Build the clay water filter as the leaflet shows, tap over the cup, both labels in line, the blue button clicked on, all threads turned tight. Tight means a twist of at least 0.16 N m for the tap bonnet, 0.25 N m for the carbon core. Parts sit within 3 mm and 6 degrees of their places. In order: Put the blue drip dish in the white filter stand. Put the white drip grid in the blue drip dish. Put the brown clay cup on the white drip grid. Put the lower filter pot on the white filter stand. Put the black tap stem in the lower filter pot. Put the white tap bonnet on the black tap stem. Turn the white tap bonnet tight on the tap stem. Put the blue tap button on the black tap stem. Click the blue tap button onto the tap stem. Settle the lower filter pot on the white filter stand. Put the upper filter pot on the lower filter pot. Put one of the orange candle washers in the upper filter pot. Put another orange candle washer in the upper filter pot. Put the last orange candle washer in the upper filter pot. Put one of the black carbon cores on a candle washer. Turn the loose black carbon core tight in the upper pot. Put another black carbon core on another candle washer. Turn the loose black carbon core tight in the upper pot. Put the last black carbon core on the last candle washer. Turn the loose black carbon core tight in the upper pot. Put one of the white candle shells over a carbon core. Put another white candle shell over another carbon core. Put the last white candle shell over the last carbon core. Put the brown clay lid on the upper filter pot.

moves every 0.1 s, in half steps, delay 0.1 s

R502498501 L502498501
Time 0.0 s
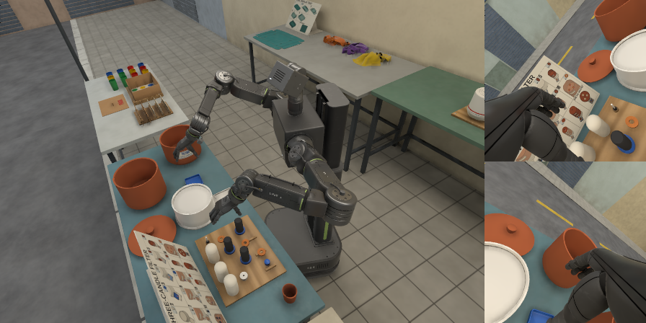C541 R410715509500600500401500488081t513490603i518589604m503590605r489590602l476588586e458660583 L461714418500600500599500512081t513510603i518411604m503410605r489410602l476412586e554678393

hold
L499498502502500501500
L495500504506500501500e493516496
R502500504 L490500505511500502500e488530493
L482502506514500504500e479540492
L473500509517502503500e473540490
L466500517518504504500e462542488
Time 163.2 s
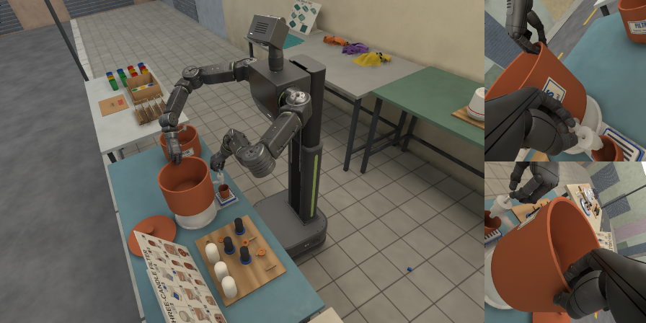C541 R397718506474596485547499412000t513531603i519544605m505543605r491536547l482535543e419656599 L447730502500600500599500515007t512470604i520451605m505451605r492466556l482467550e496665438

L557482408500490500500t500514500i500487500m500487500e604474442
L567500393500488500500t500513500i500487500m500487500
L572508389500488500500m500492500
L572510389500488500500
L572510389498488499500
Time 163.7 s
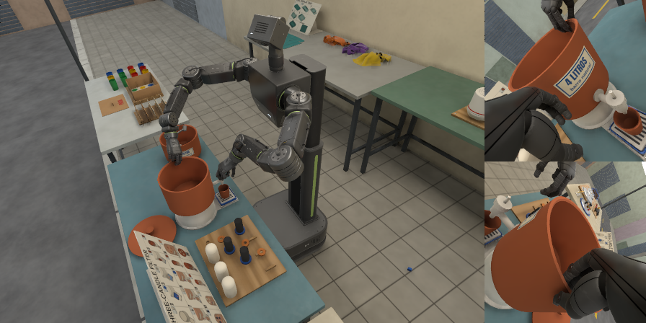C541 R397718506474596485547499412000t513531603i519544605m505543605r491536547l482535543e419656599 L459727482499600501598501522036t512485604i520436605m505436605r492466556l482467550e518660427

L573510387498488499500
L573510387498488499500
L571510386500486500500
L571510386500486500500
L572510389500486500500
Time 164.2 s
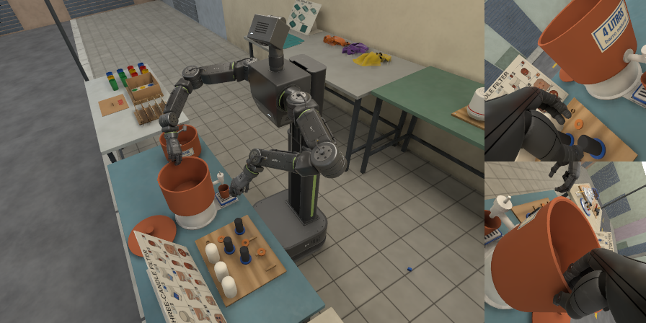C541 R397718506474596485547499412000t513531603i519544605m505543605r491536547l482535543e419656599 L474729458499600500595501531038t512486604i520435605m505435605r492466556l482467550e552659424

L572508389498488499500
L572508389498488499500e603494546
L571508386498488499500e592496546
L571508386500486500500e578498544
L570508388500486500500
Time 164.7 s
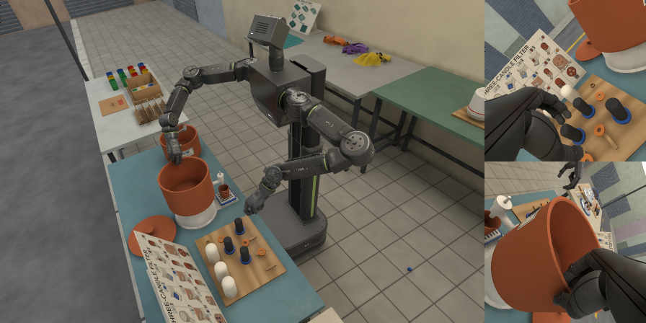C541 R397718506474596485547499412000t513531603i519544605m505543605r491536547l482535543e419657599 L489731434500600500592500539038t512486604i520435605m505435605r492466556l482467550e577657433

L564508398498488499500
L556506410498490499500
L545506431498492499500
L533504450
L520500472
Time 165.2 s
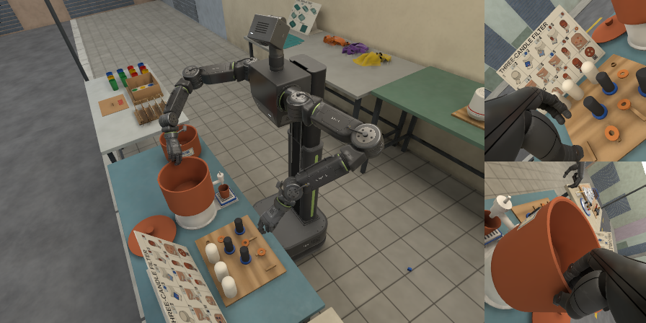C541 R397718506474596485547499412000t513531603i519544605m505543605r491536547l482535543e419656599 L501733415500600500589500546038t512486604i520435605m505435605r492466556l482467550e586655439

Rt507545464i494476485 L510500487500498500500
L502498497
hold
hold
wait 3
L500498504
